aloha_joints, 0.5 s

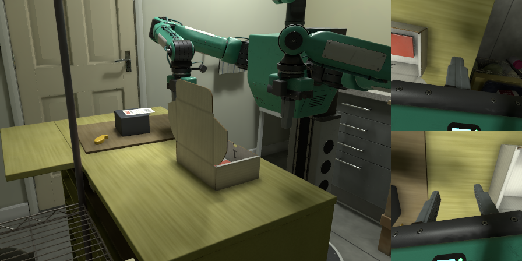R joints 109 28 -103 109 104 -80 65, 516 -63 142, 1 1 -100, -23 97 1, 60. L joints 104 76 -86 121 -78 103 -134, 452 387 202, 0 0 -100, 0 100 0, 0. Torso joints 652. Base. Camera 1078 991 463, -48 -82 -32, -86 51 0
[1.820, 1.319, -1.505, 2.103, -1.365, 1.799, -2.332, 0.00, 1.900, 0.488, -1.800, 1.902, 1.815, -1.400, 1.132, 0.54, 0.652, 0.000, 0.000, 0.000]

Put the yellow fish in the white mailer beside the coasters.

[1.821, 1.319, -1.505, 2.103, -1.365, 1.800, -2.332, 0.00, 1.839, 0.592, -1.813, 1.619, 1.776, -1.468, 0.473, 0.54, 0.651, 0.000, 0.000, 0.000]
